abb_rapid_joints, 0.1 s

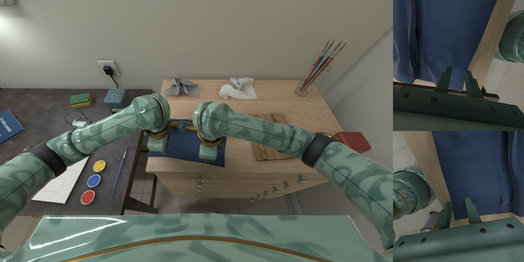R joints 55 18 -72 116 106 -138 55, 345 -38 857, -1 0 -100, 99 -14 -1, 31. L joints 50 30 -63 119 104 -136 30, 373 111 855, 1 0 -100, -100 8 -1, 31. Torso joints 318. Base. Head 0 58. Camera 143 0 1339, 53 0 -85, 0 -100 0
T_ROB_R: MoveAbsJ [54.8,18.4,-72.0,115.7,105.8,-137.8,55.4], vmax, fine, tool0;
T_ROB_R: g_MoveTo 30.6;
T_ROB_L: MoveAbsJ [49.9,29.6,-62.8,118.9,103.9,-136.3,30.3], vmax, fine, tool0;
T_ROB_L: g_MoveTo 30.7;
Set_torso [317.9];
Set_base [0.0,0.0,0.0];
Set_head [0.0,58.0];

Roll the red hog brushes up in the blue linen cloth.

T_ROB_R: MoveAbsJ [52.7,18.2,-71.2,114.1,102.8,-136.9,52.6], vmax, fine, tool0;
T_ROB_L: MoveAbsJ [47.8,29.1,-62.1,117.7,100.9,-135.2,27.8], vmax, fine, tool0;
Set_base [0.0,-0.2,0.0];
